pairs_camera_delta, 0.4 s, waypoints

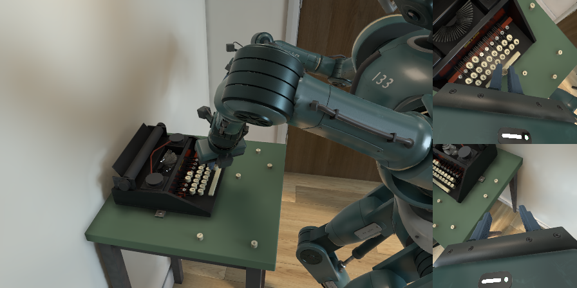R 30 -159 1162, -56 82 13, -54 -48 69, 60. L -3 51 913, -13 44 89, 94 -22 25, 13. Base. Camera 1444, -3 -82 -58

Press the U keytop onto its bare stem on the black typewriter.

R: position x=+0 y=+0 z=+0 | L: position x=-38 y=-22 z=+21 rotation rx=+4.7 ry=+17.2 rz=+11.9 grip=-13 | base forward=+0 left=+0 turn_left=+0.0
